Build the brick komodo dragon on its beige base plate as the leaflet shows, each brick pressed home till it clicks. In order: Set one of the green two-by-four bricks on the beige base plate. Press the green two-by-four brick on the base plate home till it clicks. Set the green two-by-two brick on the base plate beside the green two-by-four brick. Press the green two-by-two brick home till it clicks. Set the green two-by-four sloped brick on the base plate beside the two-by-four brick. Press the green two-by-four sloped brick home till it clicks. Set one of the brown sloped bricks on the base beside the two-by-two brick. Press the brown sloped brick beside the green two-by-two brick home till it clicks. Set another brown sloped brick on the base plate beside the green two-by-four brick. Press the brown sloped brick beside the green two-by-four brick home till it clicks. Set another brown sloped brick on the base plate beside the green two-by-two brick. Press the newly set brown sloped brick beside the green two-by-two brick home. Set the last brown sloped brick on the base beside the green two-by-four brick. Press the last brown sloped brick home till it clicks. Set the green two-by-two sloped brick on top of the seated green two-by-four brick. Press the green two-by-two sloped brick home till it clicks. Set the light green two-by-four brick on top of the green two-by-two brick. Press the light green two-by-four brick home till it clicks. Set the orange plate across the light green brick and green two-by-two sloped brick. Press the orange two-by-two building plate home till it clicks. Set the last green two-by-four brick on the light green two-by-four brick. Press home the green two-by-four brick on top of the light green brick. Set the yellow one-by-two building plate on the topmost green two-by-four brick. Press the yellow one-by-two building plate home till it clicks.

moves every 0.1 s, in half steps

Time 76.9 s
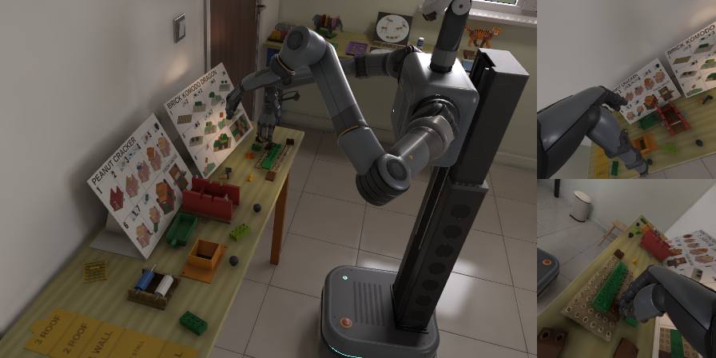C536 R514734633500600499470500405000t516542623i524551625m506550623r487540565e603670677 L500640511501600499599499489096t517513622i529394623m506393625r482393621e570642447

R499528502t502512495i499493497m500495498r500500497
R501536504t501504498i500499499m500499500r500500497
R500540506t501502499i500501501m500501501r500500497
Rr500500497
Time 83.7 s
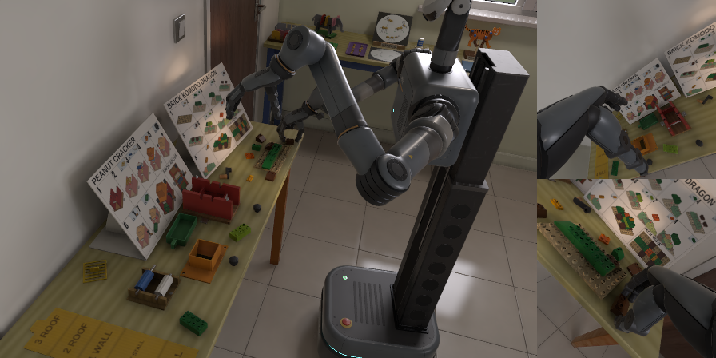C536 R537741649500600500400500506034t517521623i526572625m506571625r487540567e642670681 L500641511501600499599499489096t517513622i529394623m506393625r482393621e570642447

Ri500495500m500495500
Rt500504500i499495500m500495500
Rt500504500i499494500m500495500
Rt501500500i500499500m500499500
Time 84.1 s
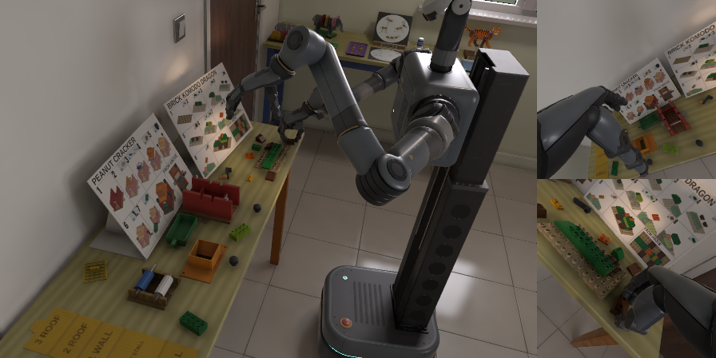C536 R537741649500600500400500506028t516522624i525567625m506567625r487540567e642670681 L500641511501600499599499489096t517513622i529394623m506393625r482393621e570642447

Rt501511498i500495498m500496498r500500499
Rt502522494i499490497m500491496r500500497
Rt503529491i499486496m500488495
Ri499486496r500500497
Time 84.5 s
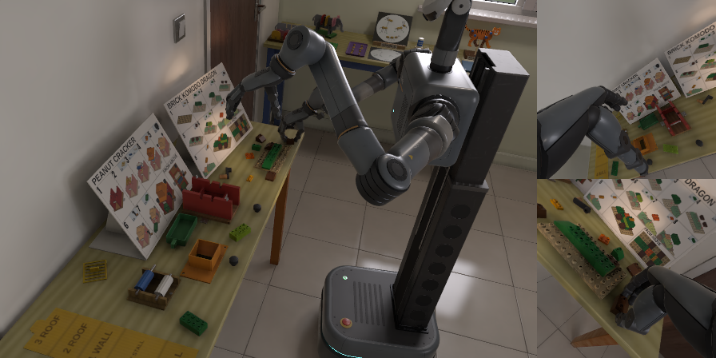C536 R537741649500600500400500506025t516525623i525567625m506566624r487540564e642670681 L500640511501600499599499489096t517513622i529394623m506393625r482393621e570642447

Rt503528491i499484495m500487495r500500497
Rt503527491i499483495r500500497
Rr500500497
hold
R500500500r500501497
